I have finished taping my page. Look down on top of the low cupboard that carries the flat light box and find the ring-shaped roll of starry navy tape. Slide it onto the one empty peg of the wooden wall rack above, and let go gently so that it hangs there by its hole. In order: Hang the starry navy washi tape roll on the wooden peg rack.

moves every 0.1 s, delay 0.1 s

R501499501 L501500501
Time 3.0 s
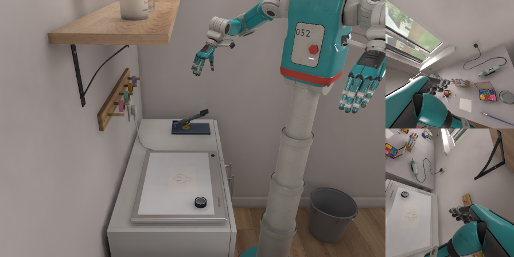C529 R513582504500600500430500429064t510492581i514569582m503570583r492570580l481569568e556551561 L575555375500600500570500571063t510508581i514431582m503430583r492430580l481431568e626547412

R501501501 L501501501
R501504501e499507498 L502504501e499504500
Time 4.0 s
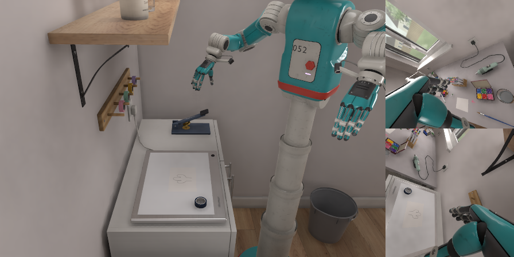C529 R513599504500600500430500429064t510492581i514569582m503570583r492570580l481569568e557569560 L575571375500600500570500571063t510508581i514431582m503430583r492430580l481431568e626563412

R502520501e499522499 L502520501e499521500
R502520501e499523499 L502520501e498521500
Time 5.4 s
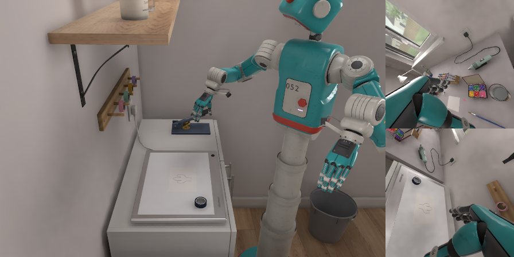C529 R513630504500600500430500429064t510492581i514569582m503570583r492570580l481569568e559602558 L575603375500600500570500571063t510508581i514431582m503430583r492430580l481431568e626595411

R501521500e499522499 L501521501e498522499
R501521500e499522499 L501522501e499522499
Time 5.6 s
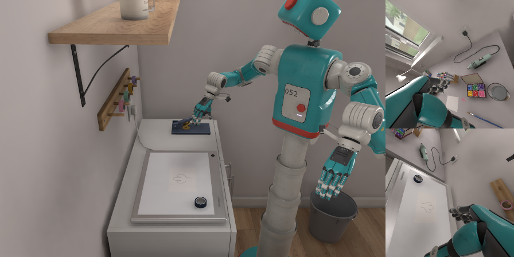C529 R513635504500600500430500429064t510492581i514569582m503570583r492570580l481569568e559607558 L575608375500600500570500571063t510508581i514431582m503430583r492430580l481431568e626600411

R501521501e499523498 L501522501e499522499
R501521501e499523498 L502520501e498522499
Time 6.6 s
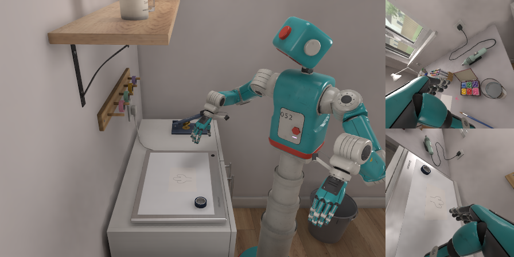C529 R513652504500600500430500429064t510492581i514569582m503570583r492570580l481569568e559627557 L575625375500600500570500571063t510508581i514431582m503430583r492430580l481431568e626619410

hold
R501501501
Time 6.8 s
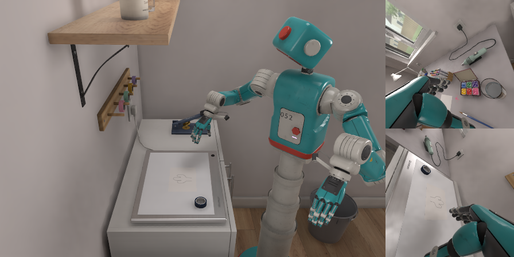C529 R513652504500600500430500429064t510492581i514569582m503570583r492570580l481569568e559627557 L575625375500600500570500571063t510508581i514431582m503430583r492430580l481431568e626619410

hold
hold
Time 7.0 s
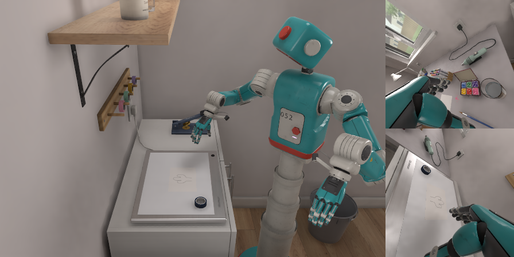C529 R513652504500600500430500429064t510492581i514569582m503570583r492570580l481569568e559627557 L575625375500600500570500571063t510508581i514431582m503430583r492430580l481431568e626619410

R500502490500499500500t500503501i500497501r500496500l500497502
R500504478500498500500t500515503i500493502m500496501
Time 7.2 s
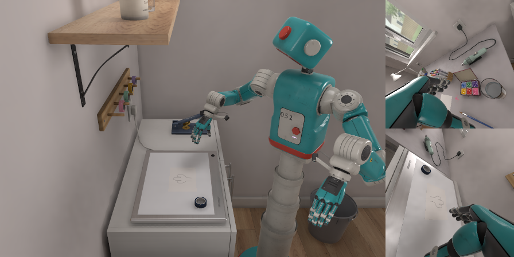C529 R513653502500600500430500428064t510493581i514569582m503570583r492569580l481568568e558627557 L575625375500600500570500571063t510508581i514431582m503430583r492430580l481431568e626619410

R498506464500497500500t500503501i500497501m500496500
R497509455500497500500t500515502i500493502m500495501
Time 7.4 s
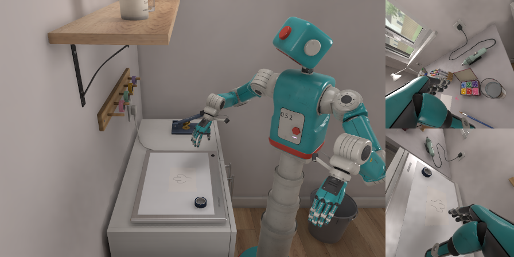C529 R513654495500600500432501427055t510501583i514565584m503567583r492566580l481566569e552628553 L575625375500600500570500571063t510508581i514431582m503430583r492430580l481431568e626619410

R497510450500496501500t502533496i499483501m500491500e465513466
R498510449499496501500t500502500i500499500m500499500e473518458
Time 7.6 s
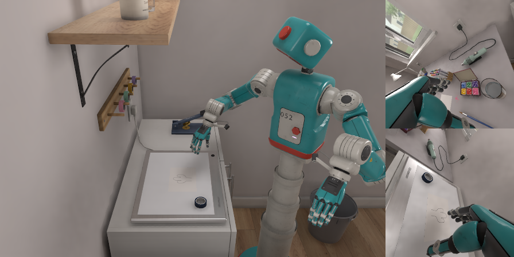C529 R512656487500600501433501426049t510505584i514562584m503565583r492566580l481566569e547629551 L575625375500600500570500571063t510508581i514431582m503430583r492430580l481431568e626619410

R498511449499496500500t501514497i500493500m500495499e480520453
R498512449499496500500t499481499i501507498m500500499r500495500l500497502
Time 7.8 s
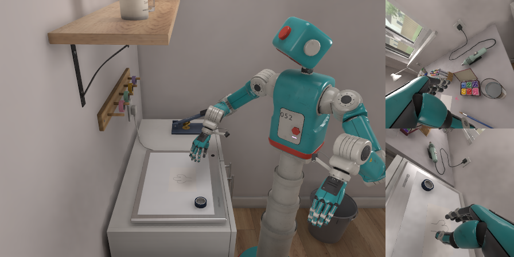C529 R511659474500600500436500423035t510515584i514557585m503562583r492566580l481566569e540635537 L575625375500600500570500571063t510508581i514431582m503430583r492430580l481431568e626619410

R498512449499495500500t500481498i500508498m500504499r500499500l501500500
R498512449500495500500m500505500r500501500l500501500
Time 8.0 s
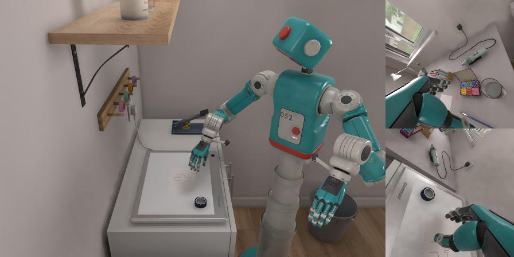C529 R510662463500600500438500421044t510507583i514560584m503562583r492563580l482564570e538638527 L575625375500600500570500571063t510508581i514431582m503430583r492430580l481431568e626619410

R498513451500496500500
R498513456499496500500
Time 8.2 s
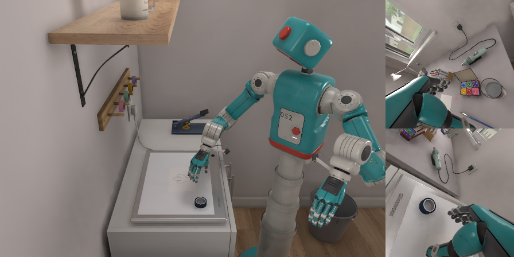C529 R509664452500600501441501420058t510498582i514565583m503565583r492566580l482565570e537640517 L575625375500600500570500571063t510508581i514431582m503430583r492430580l481431568e626619410

R499511467
R500508480499498500500
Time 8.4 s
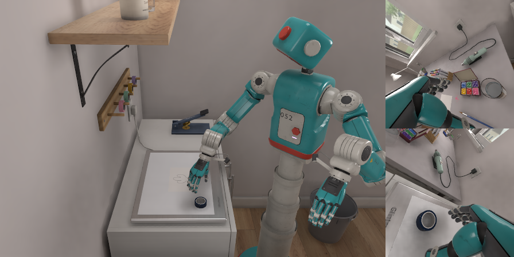C529 R509667446500600500442500418059t510497582i514565583m503565583r492566580l482565570e537640513 L575625375500600500570500571063t510508581i514431582m503430583r492430580l481431568e626619410

R500504491
hold
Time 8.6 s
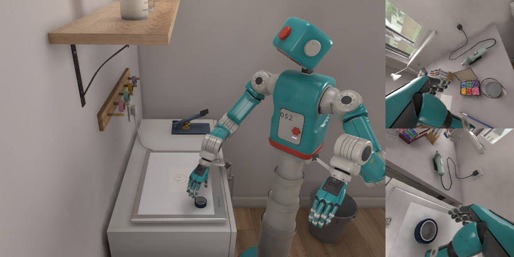C529 R509668442500600500443500418059t510496582i514565583m503565583r492566580l482565570e537640507 L575625375500600500570500571063t510508581i514431582m503430583r492430580l481431568e626619410

hold
hold
hold
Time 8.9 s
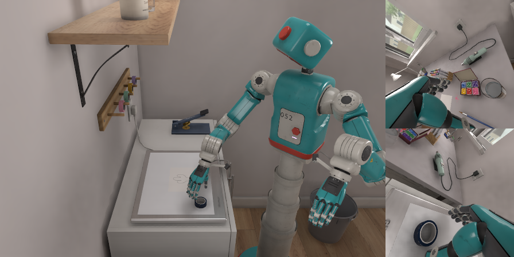C529 R509668442500600500443500418059t510496582i514565583m503565583r492566580l482565570e537640507 L575625375500600500570500571063t510508581i514431582m503430583r492430580l481431568e626619410

hold
R501499503
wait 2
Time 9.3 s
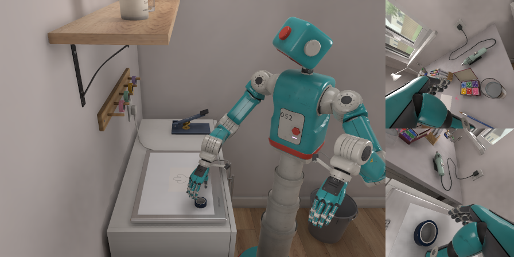C529 R509668442500600500443500418059t510496582i514565583m503565583r492566580l482565570e537640508 L575625375500600500570500571063t510508581i514431582m503430583r492430580l481431568e626619410

hold
R502508502
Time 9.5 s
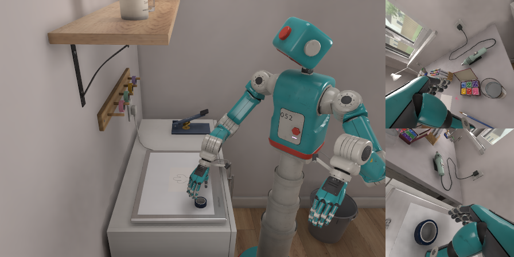C529 R509668442500600500443500418059t510496582i514565583m503565583r492566580l482565570e537640508 L575625375500600500570500571063t510508581i514431582m503430583r492430580l481431568e626619410

R503516503
R503521503
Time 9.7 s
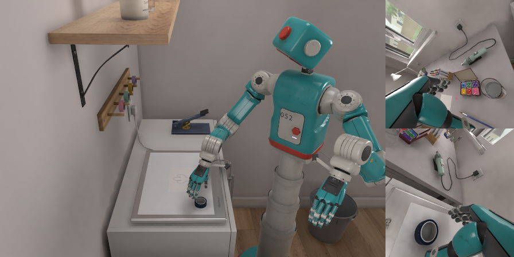C529 R509670442500600500443500418059t510496582i514565583m503565583r492566580l482565570e538640508 L575625375500600500570500571063t510508581i514431582m503430583r492430580l481431568e626619410

R501521502t500507500i500494500m500494500r500494500l500495502
R500516501t500513500i500488500m500488500r500488500l500489502
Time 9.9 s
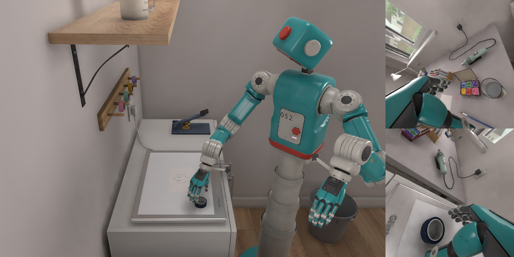C529 R510675443500600500443500418059t510497582i514565583m503565583r492566580l482565570e539641508 L575625375500600500570500571063t510508581i514431582m503430583r492430580l481431568e626619410

R500510501t500512500i500488500m500488500r500488500
R501505502t500506500i500498500m500499500r500494500l500496500
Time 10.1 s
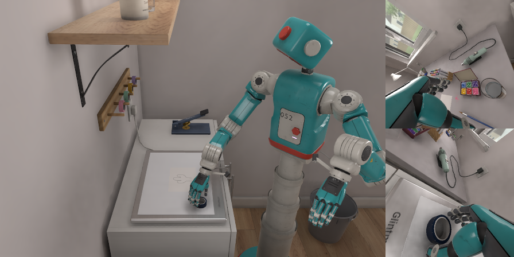C529 R509678443500600500443500418042t510505582i514556583m503557583r492557580l482556572e540642508 L575625375500600500570500571063t510508581i514431582m503430583r492430580l481431568e626619410

Rt500510500i500496500m500499500r500496500l500498500
hold
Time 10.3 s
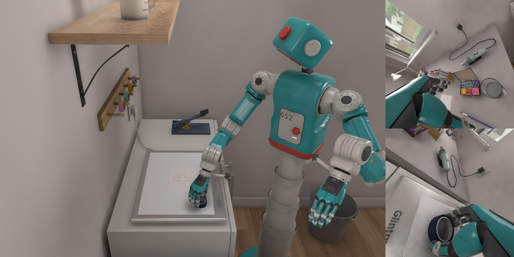C529 R510679443500600500443500418040t510507582i514556583m503556583r492554580l482555572e540642508 L575625375500600500570500571063t510508581i514431582m503430583r492430580l481431568e626619410

Ri500493499m500497499r500497500l500497500
Rt501508499m500497499
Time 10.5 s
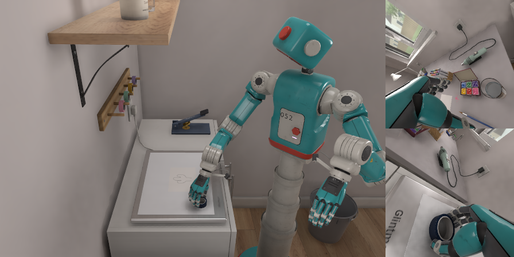C529 R510679443500600500443500418038t510508582i514556583m503556583r492552580l482553572e540642508 L575625375500600500570500571063t510508581i514431582m503430583r492430580l481431568e626619410

Rr500498500
hold
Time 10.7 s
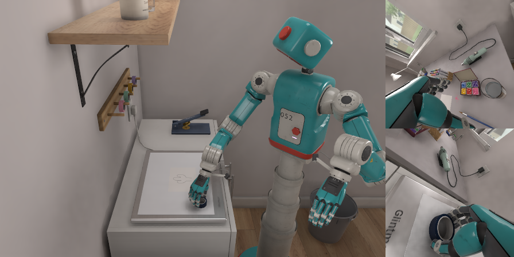C529 R510679443500600500443500418038t510508582i514555582m503555582r492550580l482551572e540642508 L575625375500600500570500571063t510508581i514431582m503430583r492430580l481431568e626619410

Rm500498500
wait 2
R500493501500500501500
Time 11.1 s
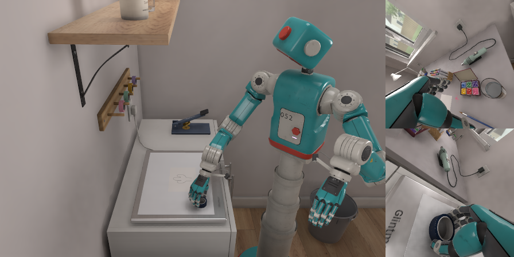C529 R510679443500600500443500418038t510508582i514555582m502555582r492550580l482551572e540642508 L575625375500600500570500571063t510508581i514431582m503430583r492430580l481431568e626619410

R499485502501500503500
R497476504502498509500
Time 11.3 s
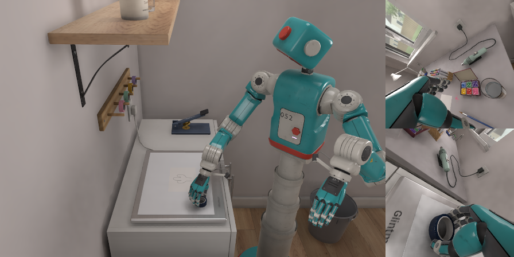C529 R509676443498600501443500418038t510508582i514555582m502555583r492550580l482551572e540641508 L575625375500600500570500571063t510508581i514431582m503430583r492430580l481431568e626619410

R494470506503497514500
R492467508504496517500
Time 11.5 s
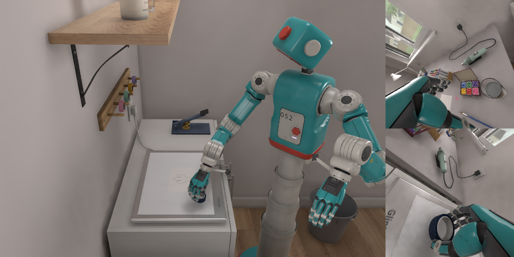C529 R508670444488599503445496416038t510508582i514555582m502555583r492550580l482551572e538641509 L575625375500600500570500571063t510508581i514431582m503430583r492430580l481431568e626619410

R489467509504495518500
R487468511504495519500
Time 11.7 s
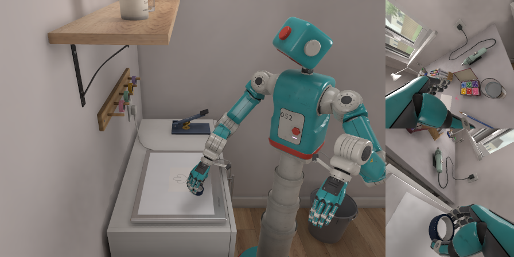C529 R505663446475597505449491414038t510508582i514555582m502555583r492550580l482551572e536639511 L575625375500600500570500571063t510508581i514431582m503430583r492430580l481431568e626619410

R485469512505496519500
R484470512505496519500
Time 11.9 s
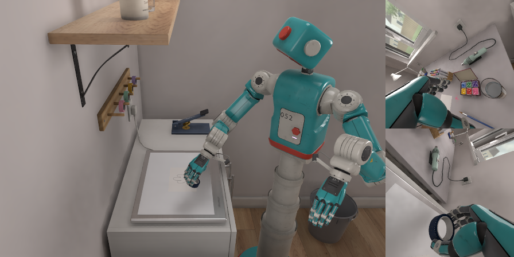C529 R502657448462592507454488412038t510508582i514555582m502555583r492550580l482551572e534637513 L575625375500600500570500571063t510508581i514431582m503430583r492430580l481431568e626619410

R484470512504495519500
R483471513504495518500
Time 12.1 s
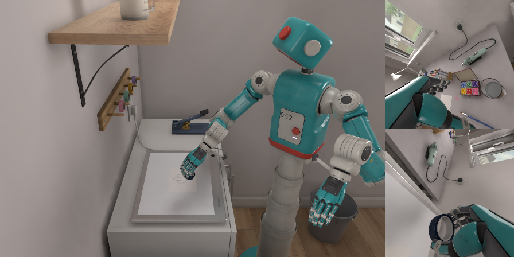C529 R498650450449586508459484410038t510508582i514555582m502555583r492550580l482551572e532635515 L575625375500600500570500571063t510508581i514431582m503430583r492430580l481431568e626619410

R482472513504495518500
R481473513505496519500
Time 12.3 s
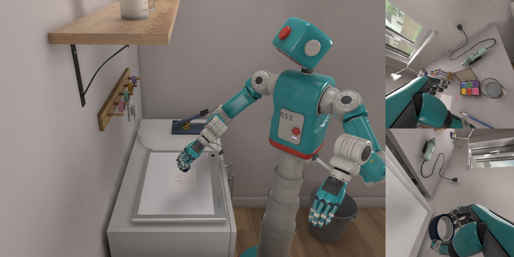C529 R494644453438578509464482408038t510508582i514555582m502555583r492550580l482551572e530633518 L575625375500600500570500571063t510508581i514431582m503430583r492430580l481431568e626619410

R481473513505496519500
R481473514504495519500
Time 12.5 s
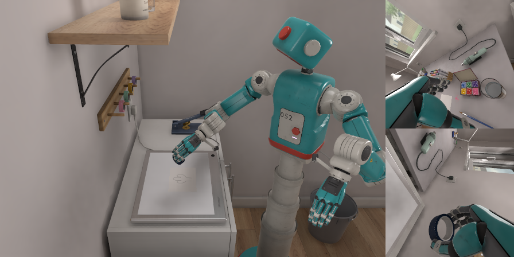C529 R489638455428568510469481407038t510508582i514555582m502555583r492550580l482551572e528630520 L575625375500600500570500571063t510508581i514431582m503430583r492430580l481431568e626619410

R480474514504495519500
R479474513504496519500
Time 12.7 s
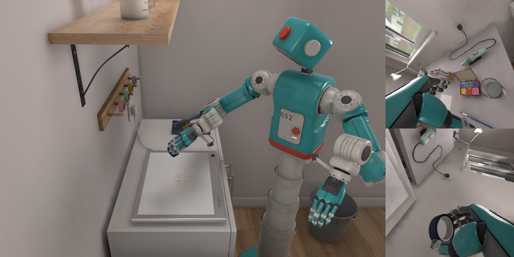C529 R484633458419557509476480405038t510508582i514555582m502555583r492550580l482551572e526627524 L575625375500600500570500571063t510508581i514431582m503430583r492430580l481431568e626619410

R479475513504496518500
R479475513504495518500
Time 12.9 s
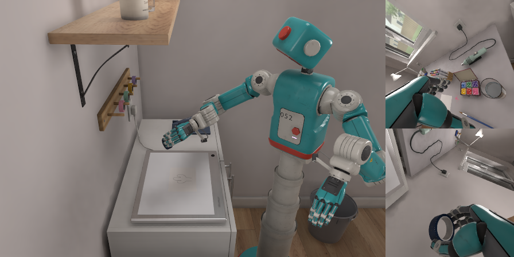C529 R480627461411546508481480404038t510508582i514555582m502555583r492550580l482551572e525624527 L575625375500600500570500571063t510508581i514431582m503430583r492430580l481431568e626619410

R478475512505495519500
R477475512505496519500
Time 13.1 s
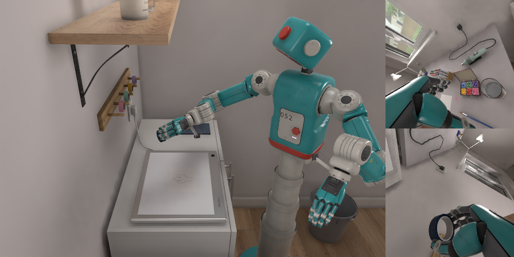C529 R476623462407536506486481403038t510508582i514555582m502555583r492550580l482551572e525623528 L575625375500600500570500571063t510508581i514431582m503430583r492430580l481431568e626619410

R477476511504496519500
R477477510504495518500
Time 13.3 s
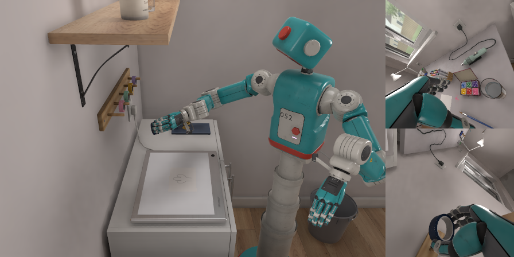C529 R469616465402519503493483402038t510508582i514555582m502555583r492550580l482551572e524619531 L575625375500600500570500571063t510508581i514431582m503430583r492430580l481431568e626619410

R478479508504496517500
R484484505503497513500
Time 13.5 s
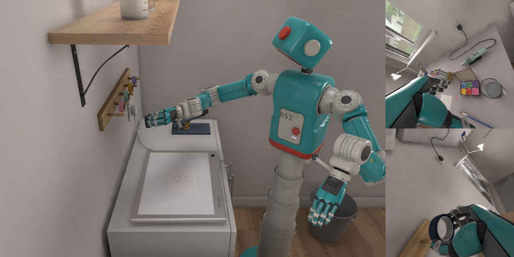C529 R464611467400507501498486401038t510508582i514555582m502555583r492550580l482551572e523617532 L575625375500600500570500571063t510508581i514431582m503430583r492430580l481431568e626619410

R490490503502498508500
R496494502501499504500
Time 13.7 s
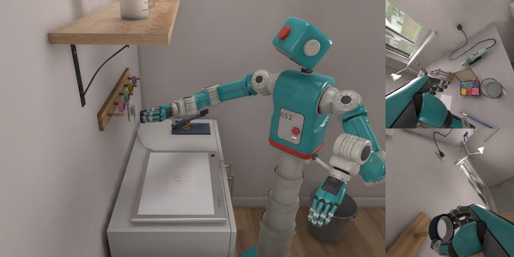C529 R461609467400501499501487401038t510508582i514555582m502555583r492550580l482551572e523617532 L575625375500600500570500571063t510508581i514431582m503430583r492430580l481431568e626619410

hold
hold
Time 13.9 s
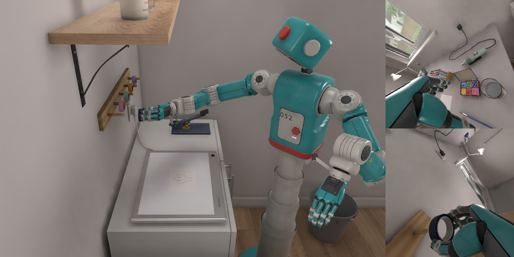C529 R461608467400499499501488401038t510508582i514555582m502555583r492550580l482551572e523617531 L575625375500600500570500571063t510508581i514431582m503430583r492430580l481431568e626619410

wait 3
R502499500
hold
R502499500
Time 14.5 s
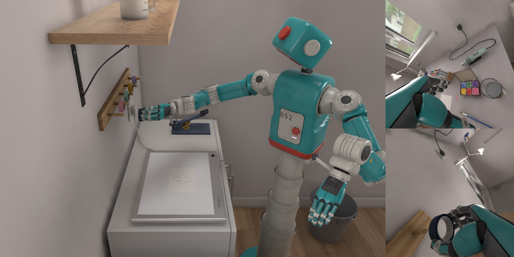C529 R461608467400500499501488401038t510508582i514555582m502555583r492550580l482551572e523617531 L575625375500600500570500571063t510508581i514431582m503430583r492430580l481431568e626619410

hold
hold
R494500501
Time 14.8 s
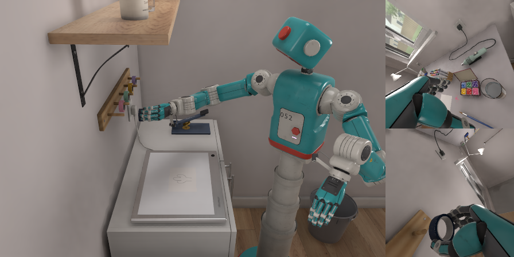C529 R461608467400500499501488401038t510508582i514555582m502555583r492550580l482551572e523617531 L575625375500600500570500571063t510508581i514431582m503430583r492430580l481431568e626619410

R485500500499500500500
R478500500
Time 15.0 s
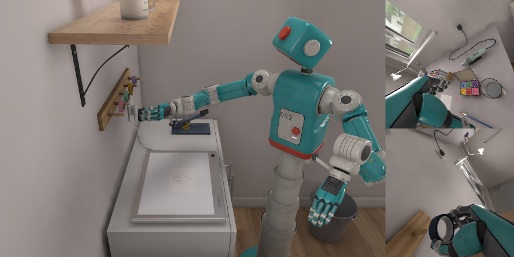C529 R459608467400500499501487401038t510508582i514555582m502555583r492550580l482551572e522617529 L575625375500600500570500571063t510508581i514431582m503430583r492430580l481431568e626619410

R475500501
R478500501
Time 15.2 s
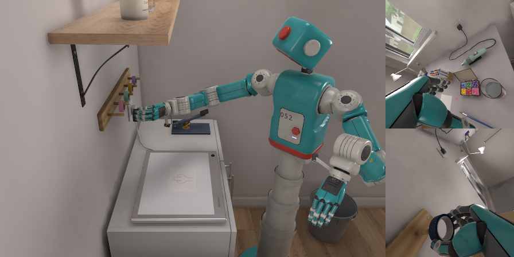C529 R454609467400500499501487401038t510508582i514555582m502555583r492550580l482551572e521616526 L575625375500600500570500571063t510508581i514431582m503430583r492430580l481431568e626619410

R481499501
R484499501
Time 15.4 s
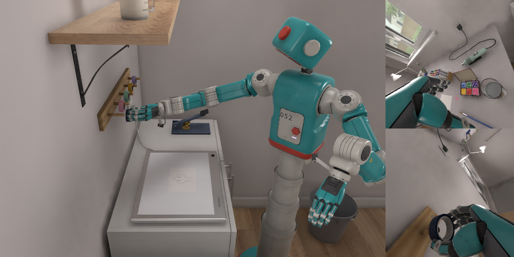C529 R450609467400500499501487401038t510508582i514555582m502555583r492550580l482551572e520616525 L575625375500600500570500571063t510508581i514431582m503430583r492430580l481431568e626619410

R486499500
R489501500
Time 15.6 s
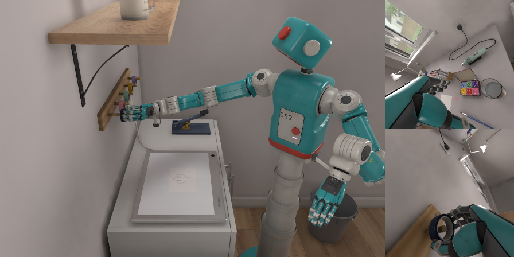C529 R445609467400500499501487401038t510508582i514555582m502555583r492550580l482551572e519614521 L575625375500600500570500571063t510508581i514431582m503430583r492430580l481431568e626619410

R491503501
R496504501
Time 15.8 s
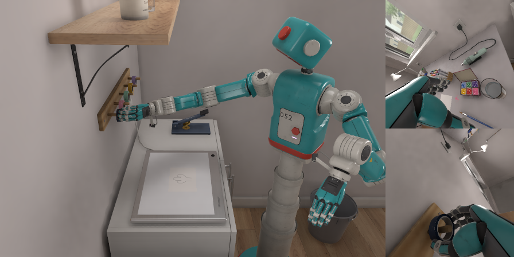C529 R443609466400500499501487401038t510508582i514555582m502555583r492550580l482551572e518613520 L575625375500600500570500571063t510508581i514431582m503430583r492430580l481431568e626619410

R500504501
hold
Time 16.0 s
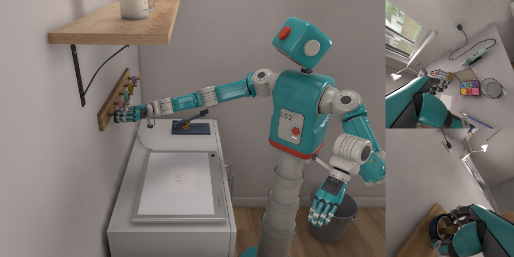C529 R441610466400500499501487401038t510508582i514555582m502555583r492550580l482551572e518614518 L575625375500600500570500571063t510508581i514431582m503430583r492430580l481431568e626619410

hold
hold
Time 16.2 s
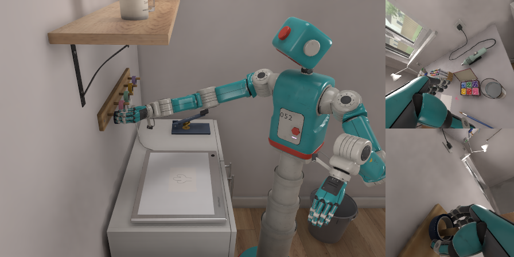C529 R441611466400500499501487401038t510508582i514555582m502555583r492550580l482551572e518614518 L575625375500600500570500571063t510508581i514431582m503430583r492430580l481431568e626619410

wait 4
Rt501504500i499497500m500499500
Rt501500500i500499500m500499500
Rt500498500i500502500m500502500r500502500l500502500
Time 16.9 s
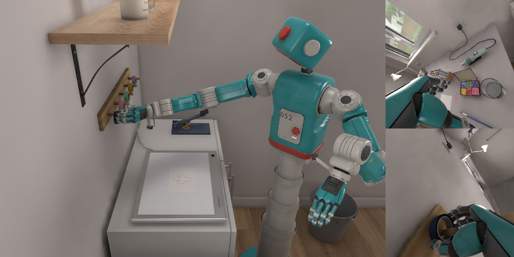C529 R441611466400500499501487401038t511507582i513556582m502555583r492550580l482551572e518614518 L575625375500600500570500571063t510508581i514431582m503430583r492430580l481431568e626619410

Rt499496500i500504500m500505500r500505500l500504500
Rl500504500
